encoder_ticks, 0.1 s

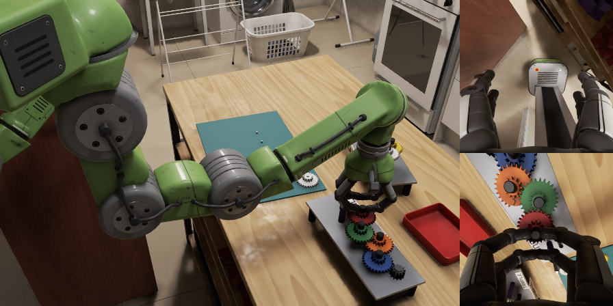R joints 43 3 64 46 119 149 -33, 426 -523 100, 0 0 -100, -31 95 0, 8, tips 18 -13 130, 18 11 130, -18 5 129, -18 -6 129. L joints -12 -50 88 81 105 164 -153, 363 138 105, 0 0 -100, 0 -100 0, 126, tips 18 74 147, 18 -74 147, -18 -74 147, -18 74 147. Torso joints 739. Base. Camera -285 -588 762, 70 37 -61, 44 -90 -4
2540,2084,2779,2569,3399,3745,1676,8,18,-13,130,18,11,130,-18,5,129,-18,-6,129,1914,1478,3044,2967,3247,3918,309,126,18,74,147,18,-74,147,-18,-74,147,-18,74,147,739,0,0,2048

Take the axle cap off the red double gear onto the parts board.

2541,2083,2800,2557,3386,3761,1663,0,18,-6,126,18,1,124,-18,-5,123,-18,4,123,1915,1476,3043,2970,3247,3918,308,126,18,74,147,18,-74,147,-18,-74,147,-18,74,147,739,0,0,2048
